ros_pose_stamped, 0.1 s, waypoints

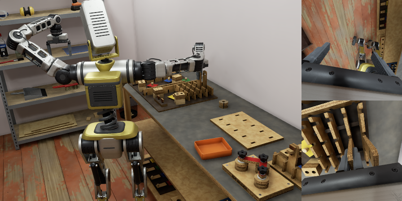R 474 -542 973, 0 0 -100, 41 -91 0, 8. L 318 316 1221, 0 0 -100, 0 -100 0, 110. Base. Camera -1530 -288 1713, 91 4 -41, 2 -100 -6
right_pose: {position: {x: 0.4736, y: -0.5417, z: 0.9725}, orientation: {x: 0.978, y: 0.209, z: 0.000, w: 0.001}}
right_gripper: {position: 0.0085}
left_pose: {position: {x: 0.3185, y: 0.3160, z: 1.2207}, orientation: {x: 1.000, y: 0.001, z: 0.000, w: 0.000}}
left_gripper: {position: 0.1100}
base: {forward: 0.0000, left: 0.0000, turn_left: 0.000}

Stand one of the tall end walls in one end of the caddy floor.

right_pose: {position: {x: 0.4736, y: -0.5417, z: 0.9785}, orientation: {x: 0.978, y: 0.210, z: 0.001, w: -0.002}}
right_gripper: {position: 0.0000}
base: {forward: 0.0002, left: 0.0000, turn_left: 0.001}
